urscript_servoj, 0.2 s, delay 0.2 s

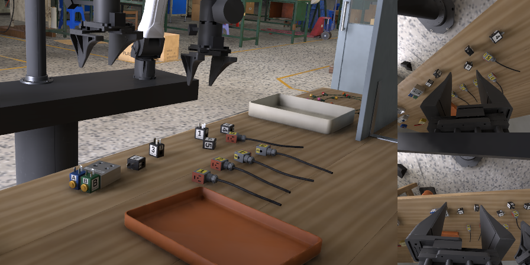R joints 47 20 83 76 92 49, 270 -34 966, 4 -1 -100, 5 100 -1, 75. L joints 16 17 98 59 87 -8, 373 207 914, 8 -8 -99, 41 91 -4, 55. Camera 1243 -747 1170, -64 71 -29, 73 68 7
servoj([0.8188, 0.3440, 1.4555, 1.3220, 1.6029, 0.8639]) # right
rq_move(0) # right
servoj([0.2787, 0.3016, 1.7099, 1.0326, 1.5170, -0.1339]) # left
rq_move(68) # left

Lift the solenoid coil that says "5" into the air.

servoj([0.2872, 0.3841, 1.7439, 0.8681, 1.4793, -0.3867]) # left
rq_move(95) # left
